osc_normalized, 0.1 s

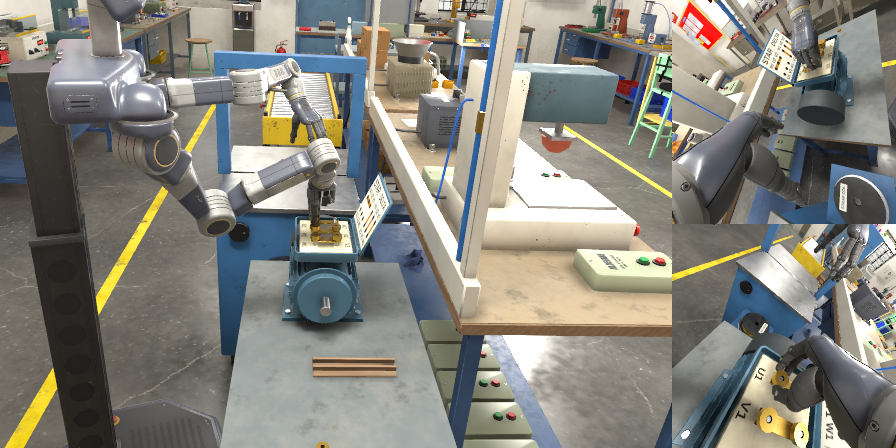R 515 -23 994, 0 0 -100, 34 94 0, 19, tips 15 29 124, 23 63 125, 6 64 125, -10 40 64, -21 39 58. L 593 300 1092, 0 0 -100, -34 94 0, 96, tips 15 12 123, 21 -106 124, 4 -106 125, -13 -107 122, -28 -104 102. Base. Camera 10 -1350 1631, 36 83 -42, 93 -37 5

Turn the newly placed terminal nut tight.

[0.000, 0.000, 0.000, 0.000, 0.000, 0.000, 0.93, 0.000, 0.000, 0.000, 0.000, 0.000, 0.000, 0.000, 0.000, 0.000, 0.000, 0.001, -0.016, 0.001, 0.003, -0.009, 0.000, 0.000, 0.000, 0.000, 0.000, 0.000, -1.00, 0.000, 0.000, 0.000, 0.000, 0.000, 0.000, 0.000, 0.000, 0.000, 0.000, 0.000, 0.000, 0.000, 0.000, 0.000, 0.000, 0.000, 0.000]
